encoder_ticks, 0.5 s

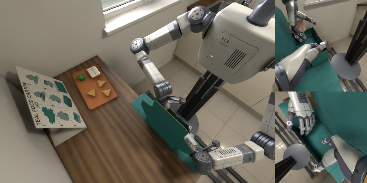R joints 50 35 -73 111 62 -82 54, 384 -55 961, -57 2 -82, 77 35 -53, 96, tips 15 -9 124, 21 102 126, 5 117 123, -13 107 121, -28 104 102. L joints 28 31 -42 84 89 -92 -54, 386 124 907, -48 -2 -88, 9 99 -7, 9, tips 70 -87 86, 29 -108 120, 6 -115 127, -18 -108 122, -41 -92 105. Torso joints 842. Base. Camera 777 64 1724, -39 -37 -84, -74 68 4
2617,2445,1217,3313,2748,1117,2662,96,15,-9,124,21,102,126,5,117,123,-13,107,121,-28,104,102,2369,2395,1569,3008,3063,1001,1431,9,70,-87,86,29,-108,120,6,-115,127,-18,-108,122,-41,-92,105,842,0,0,2048

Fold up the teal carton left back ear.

2562,2597,1343,3308,3058,1243,2194,96,15,-12,123,21,106,124,4,107,125,-12,107,121,-28,104,102,2373,2386,1562,2977,3063,992,1431,10,65,-87,89,29,-108,120,6,-115,127,-18,-108,122,-41,-92,105,841,0,0,2048
